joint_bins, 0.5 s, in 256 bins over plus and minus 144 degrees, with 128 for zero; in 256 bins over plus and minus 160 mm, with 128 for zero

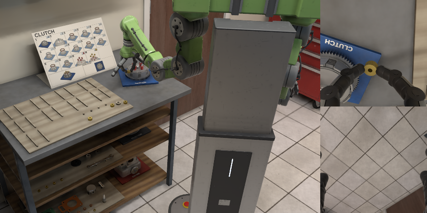R joints 20 -35 58 96 105 164 -5, 350 -297 85, 0 0 -100, 0 100 0, 126, tips 18 -74 147, 18 74 147, -18 74 147, -18 -74 147. L joints 40 -4 53 69 105 164 11, 407 472 112, -1 1 -100, -58 81 1, 126, tips 18 102 129, 18 -104 128, -18 -20 150, -18 11 146. Torso joints 737. Base. Camera -1206 246 976, 83 3 -55, 6 -100 3

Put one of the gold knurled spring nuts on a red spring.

128 128 128 128 128 128 128 255 128 128 128 128 128 128 128 128 128 128 128 128 118 149 107 128 129 127 156 255 128 128 128 128 128 128 128 128 128 128 128 128 128 128 128 128
